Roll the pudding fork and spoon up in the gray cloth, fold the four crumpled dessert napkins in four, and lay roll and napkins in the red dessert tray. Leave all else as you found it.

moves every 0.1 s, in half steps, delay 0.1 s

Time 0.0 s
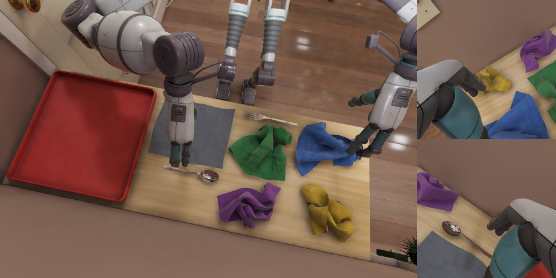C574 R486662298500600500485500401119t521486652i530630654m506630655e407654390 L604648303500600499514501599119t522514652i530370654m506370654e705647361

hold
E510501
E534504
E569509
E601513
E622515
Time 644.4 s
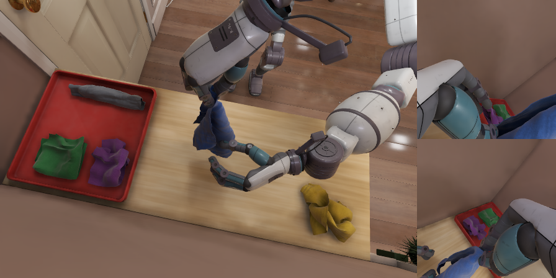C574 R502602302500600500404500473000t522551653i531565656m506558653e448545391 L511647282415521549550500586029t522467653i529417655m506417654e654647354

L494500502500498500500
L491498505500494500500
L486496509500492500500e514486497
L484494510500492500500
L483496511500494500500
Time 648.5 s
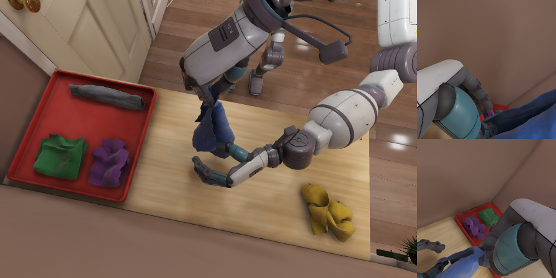C574 R502602302500600500404500473000t522551653i531565656m506558653e448545391 L500654283410517541541500591024t521464653i529421655m506420654e648651355

hold
hold
hold
hold
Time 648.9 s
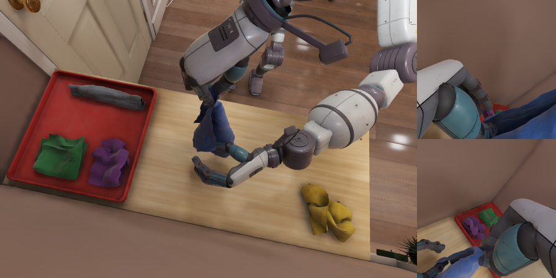C574 R502602302500600500404500473000t522551653i531565656m506558653e448545391 L500654283410517541541500591024t521464653i529421655m506420654e648651355

L502500499e503494497
L506500498t500499500i501503500m500501500
Lt500496500i501506500m500504500
L502500499
Lt500496500i500506499m500505500
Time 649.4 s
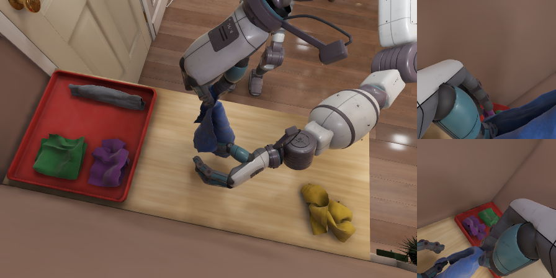C574 R502602302500600500404500473000t522551653i531565656m506558653e448545391 L500654282410517540541500591021t521464653i530423655m506421654e649650355

Lt500496500i500506499m500505500
Lt500496500i500506500
Lt500496500m500505500
Lt500496500i500504500m500505500
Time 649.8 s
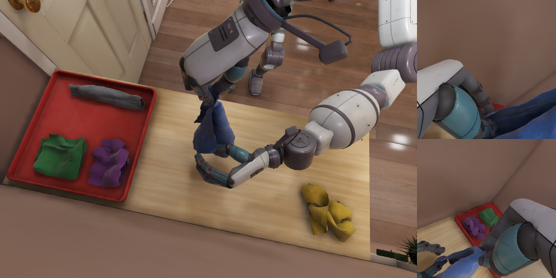C574 R502602302500600500404500473000t522551653i531565656m506558653e448545391 L500653282410518541541500591009t521458653i530430654m506427654e649650355

Lt500496500i500506500m500505500
Lt500496500m500505500
Lt500496500i500506499m500505500
Lt500496500m500505500
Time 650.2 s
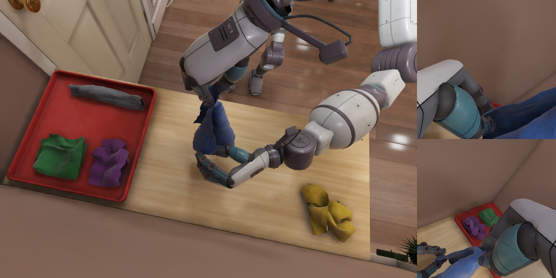C574 R502602302500600500404500473000t522551653i531565656m506558653e448545391 L500653282410517541541500591000t522454653i530436655m506433654e649650355

Lt500495500m500505500
Lt500494500
Lt501492498i499506498m500502499
Lt502478492i498516494m500507497
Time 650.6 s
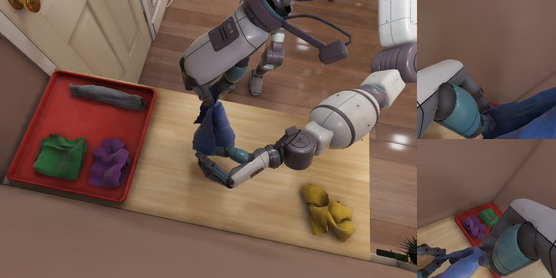C574 R502602302500600500404500473000t522551653i531565656m506558653e448545391 L500653282410517541541500591000t521453654i531436655m506438655e649650355

Lt504466485i498524489m501511494
Lt505463483i498526488m501512494
Lt506463483
Lm501511494
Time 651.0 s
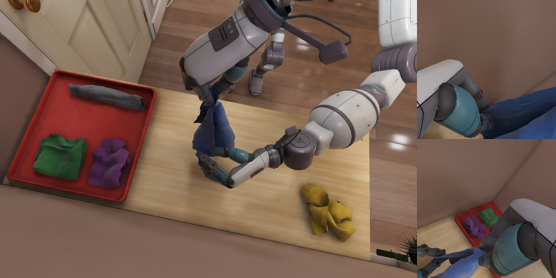C574 R502602302500600500404500473000t522551653i531565656m506558653e448545391 L500653282410518541541500591000t520451654i529438655m506439654e649650355

hold
hold
hold
hold
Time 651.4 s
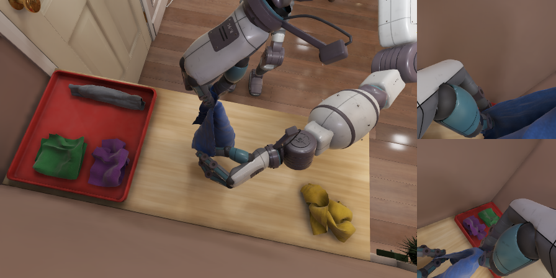C574 R502602302500600500404500473000t522551653i531565656m506558653e448545391 L500653282410518541541500591000t520451654i530438655m504441654e649650355

hold
R496502499500496500500 L506498500499500498500
R493502498500490500500 L513496500498500494500
R489504498500486500500 L518492498497498491500
R489504498500486500500 L521490499497498491500
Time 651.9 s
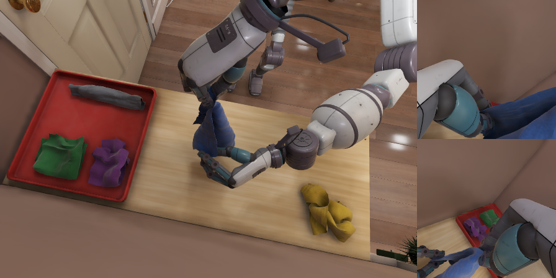C574 R501603302500600500405500469000t522551653i531565656m506558653e447545392 L502653282411520540541500591000t520451654i530438655m504441654e651649354

R487506498500484500500 L523490500496500489500
R487508498499482498500 L525492499494500489500
R484508497499480498500 L525488499493500488500
R482506496500480500500 L527490499495498487500
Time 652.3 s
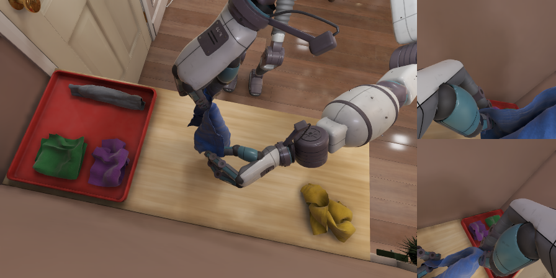C574 R499604301500600500409500458000t522551653i531565656m506558653e444547395 L507651282412527539540500592000t520451654i530438655m504441654e656641352

R484506497500478500500e478504521 L527488499494498485500e533436486
R484508497500478500500 L528490500494500485500e532436488
R482508498499478498500 L527486499493500486500
R482508498499478498500 L525488499494500485500
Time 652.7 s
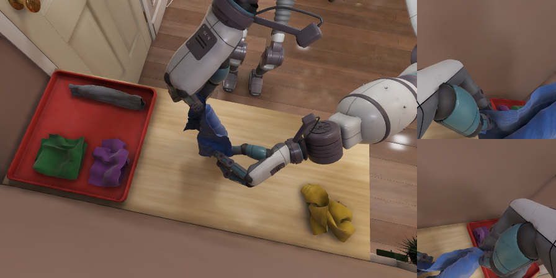C574 R495606301500600501417500444000t521551653i531565656m506558653e439548399 L512649282415537536539500592000t520451654i530438655m504441654e663630350

R482508498498478501500 L523486500494498483500
R484508497498478501500 L522486503494498483500
R485508499500478500500 L522486501493498486500
R487508498499480498500 L518486502494500485500
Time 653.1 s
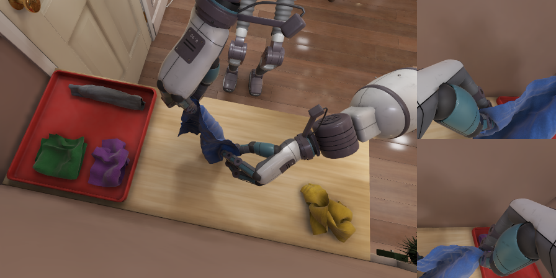C574 R492607300500600500426500432000t521552653i531565656m506558653e434551403 L517647282419548533538500593000t520451654i530438655m504441654e668617348

R487508498499482498500 L513484502494500483500
R487508498500482500500 L514482503494498483500e506426493
R485506501500482500500 L513482506493498481500
R487506500500480500500e480508522 L513476506493498481500
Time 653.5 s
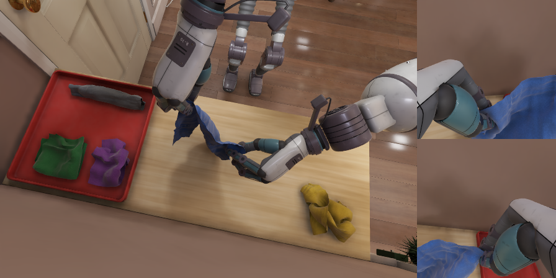C574 R489609300500600501436500423000t521552653i531565656m506558653e430554407 L520645282424557530537500593000t520451654i530438655m504441654e670605347

R487508500499480498500e480510522 L511474507492498479500
R485510501499480498500e480512522 L511472507492498479500
R485512501499480498500 L510472509492498477500
R485510501500480500500 L508472510494498477500
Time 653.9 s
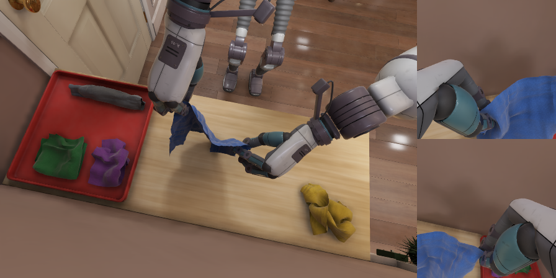C574 R487611300500600500447500415000t521552653i531565656m506559653e426556411 L523640283432568526535500594000t520451654i530438655m504441654e671591347

R487510500500480500500 L508468510491498476500
R487510500500480500500 L510468509491498476500
R485510501499480498500 L510468511491498476500
R487510500497480499500 L509470512494496477500
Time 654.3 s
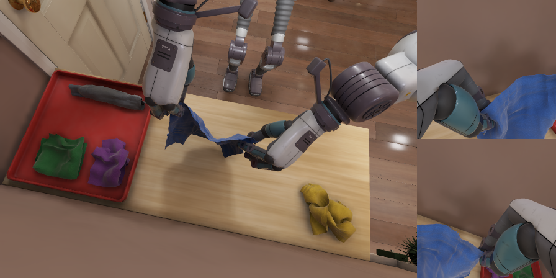C574 R484613300500600501460501409000t520552653i531564655m506559653e422560415 L526634285443580520533500594000t520451653i530438655m504441653e669580347

R487510500497482499500 L507468512494496477500
R487510500500482500500 L506468511494498477500e481442505
R487508500500482500500 L506470511492498477500
R487510500500484500500e490508514 L506472511492498479500
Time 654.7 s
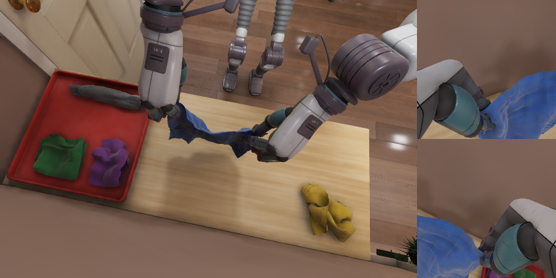C574 R481615300500600500472500404000t520553652i531564655m506560654e419563418 L528628287456588515531499595000t520450653i530438655m504441653e667569348

R490508502499484498500e492504514 L506472511492498479500
R492508501499486498500 L505472509495498481500
R492508501500486500500 L505476509496498482500
R491508499500488500500 L505478507496498482500
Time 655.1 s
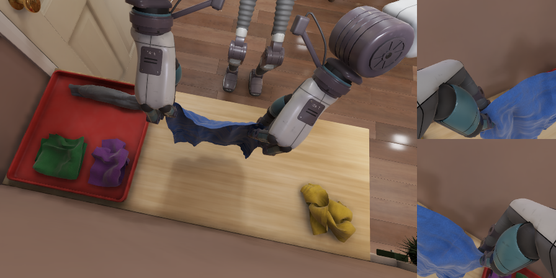C574 R479616300500600500482500402000t520553652i531564655m506560654e417565421 L529623289467594510529500596000t520450653i530438655m504441653e663560349

R491506499500488500500 L503480508494498485500
R494504500500490500500 L503482508495498487500
R494504502500490500500 L502486506496498489500
R496502501 L503490503498500490500
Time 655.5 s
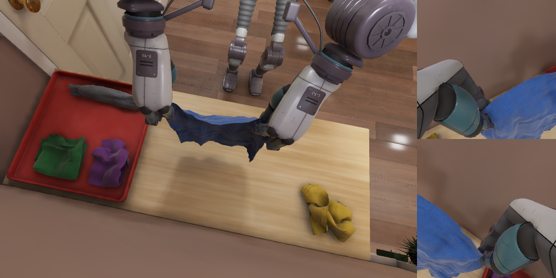C574 R478618300500600500490500401000t520553652i531564655m506560654e416567423 L530619290477597507528500596000t520450653i530438655m504441653e660554350

R496502499499496498500 L501494502
L500496500499500498500
hold
hold
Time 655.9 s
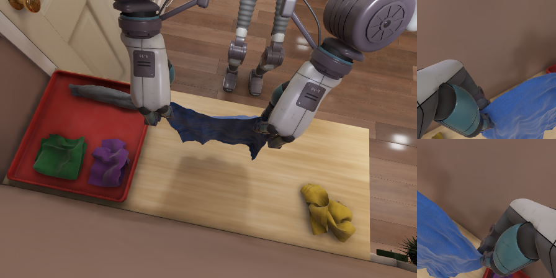C574 R477618300501600500493500400000t520553652i531564655m506560654e415568424 L531618291480598506528500596000t520450653i530438655m504441653e658552351

hold
R500500500501500502500
hold
hold
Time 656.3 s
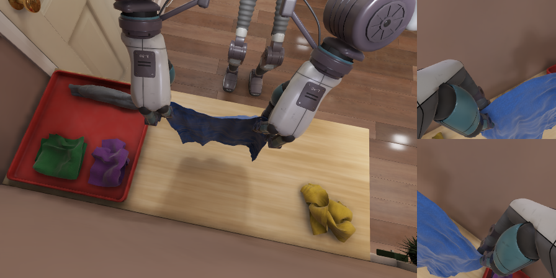C574 R477618300500600500492500400000t520553652i531564655m506560654e415567423 L531618291480598506528500596000t520450653i530438655m504441653e658552351

hold
hold
hold
hold
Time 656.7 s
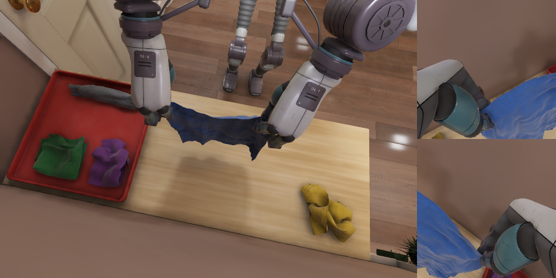C574 R477618300500600500492500400000t520553652i531564655m506560654e415567423 L531618291480598506528500596000t520450653i530438655m504441653e658552351

hold
R498504490 L498506490
R497508480 L496512478e488502496
R495512468 L492516467
R494512462500502500500 L490518461
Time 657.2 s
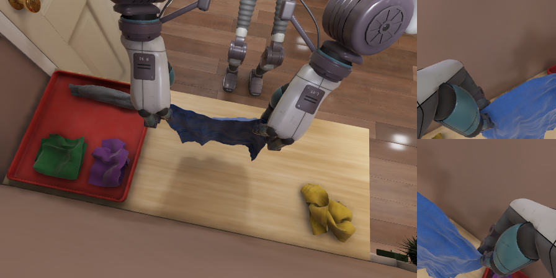C574 R477618299500600500492500400000t520553652i531564655m506560654e416568422 L530619289480598506528500596000t520450653i530438655m504441653e657552350

R493512458e517494470 L490520457
R493512458 L492522456
R493512458498502501500 L492522456
R494514460 L490524457
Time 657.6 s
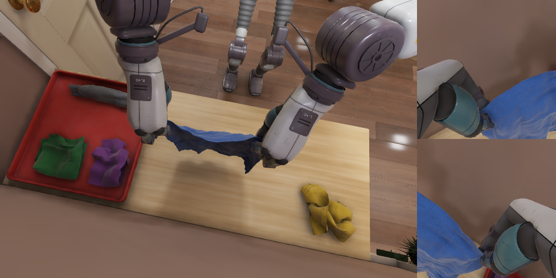C574 R475621291500600501491501400000t520553652i531564655m506560654e419567416 L528623280480598506528500596000t520450653i530438655m504441653e653556348

R493516462501502502500 L490524461e477518489
R495516468501502502500 L492524467e478512491
R495516476 L495524474
R497516486 L498524484
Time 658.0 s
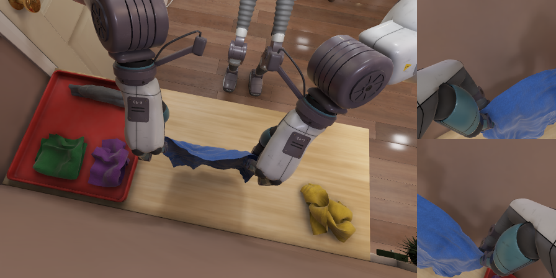C574 R474624283499600501490501401000t520553652i531564655m506560654e422568411 L527628272480598506528500596000t520450653i530438655m504441653e648560345

R499520496498500501500 L499526496
R499522504 L499524504
R502526512496500499500 L502528512496500501500
R503528514496500499500 L503528514
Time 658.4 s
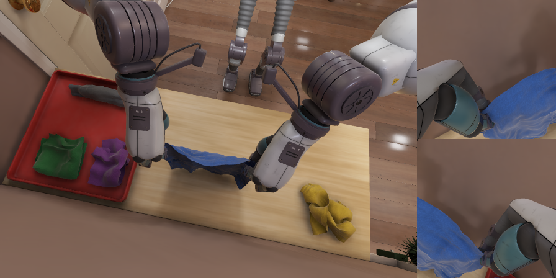C574 R474628281499600500489500401000t520553652i531564655m506560654e422570410 L526633271480598506528500596000t520450653i530438655m504441653e647563344

R504530518496500499500e488510515 L504530518496500499500
R502530518496500501500e489504517 L504528518496500499500
R503530520496500501500 L505528519496500501500e509502501
R504528522496500499500 L505528519496500501500
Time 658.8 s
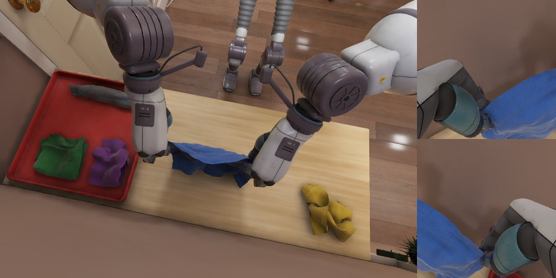C574 R474634284499600497489497401000t520553652i531564655m506560654e420572412 L527639274479598503528503596000t520450653i530438655m504441653e649564344

R505526524496500499500 L506524521494500502500
R504530528496500499500 L506528523
R506528528494500500500 L505528526496500501500
R507528530494500500500 L506526528494500502500
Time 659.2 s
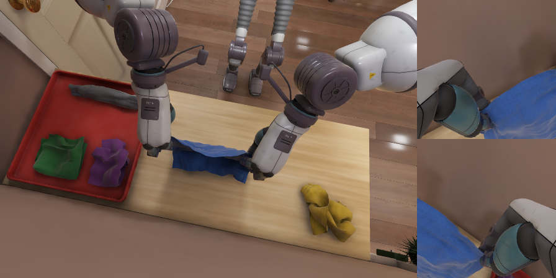C574 R475639289499600494489494401000t520553652i531564655m506560654e417574416 L528644278478598500528506596000t520450653i530438655m504441653e652566344

R505528532494500502500 L507528530494500500500
R507528536494498502500 L507528531494500500500e513508502
R507526536494498500500 L507528530494500502500
R506526534494500500500 L507524530494500502500
